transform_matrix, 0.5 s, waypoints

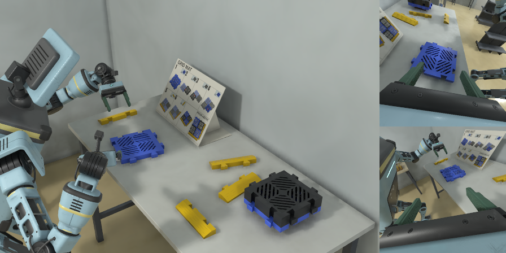R 363 -293 1089, 21 87 -45, 98 -21 6, 110. L 528 296 956, 13 -84 -53, -99 -16 1, 89. Base. Camera 243 -1636 1978, 27 82 -51, 95 -33 -3
right matrix: 0.040 0.976 0.213 0.363 0.449 -0.209 0.869 -0.293 0.893 0.061 -0.447 1.089; gripper: 0.110
left matrix: 0.092 -0.987 0.128 0.528 -0.518 -0.158 -0.841 0.296 0.850 0.011 -0.526 0.956; gripper: 0.089
base: 0.000 0.000 0.000

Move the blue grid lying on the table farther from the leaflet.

right matrix: 0.040 0.976 0.213 0.364 0.449 -0.208 0.869 -0.293 0.893 0.061 -0.447 1.089
left matrix: 0.033 -0.998 0.055 0.559 -0.589 -0.064 -0.806 0.280 0.808 -0.005 -0.590 0.834
